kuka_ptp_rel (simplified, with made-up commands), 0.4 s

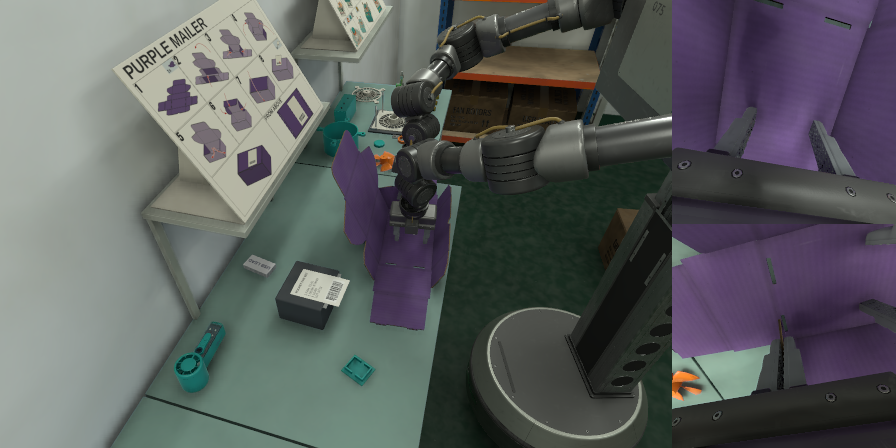R joints 64 23 -85 82 -76 -32 155, 544 -182 64, 18 -4 -98, 19 98 0, 3. L joints 69 -12 -114 44 -54 7 50, 528 -61 16, -4 -20 -98, -98 18 0, 63. Torso joints 859. Base. Camera 670 771 841, 5 -73 -68, -100 -2 -5

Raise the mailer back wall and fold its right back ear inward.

R: PTP_REL {A1 -2.09, A2 -1.47, A3 -0.32, A4 -6.66, A5 3.00, A6 3.17, A7 -5.81}
R: GRIP(5.1)
L: PTP_REL {A1 -0.18, A2 -0.64, A3 -0.45, A4 -1.60, A5 0.01, A6 0.98, A7 -0.51}
L: GRIP(63.0)
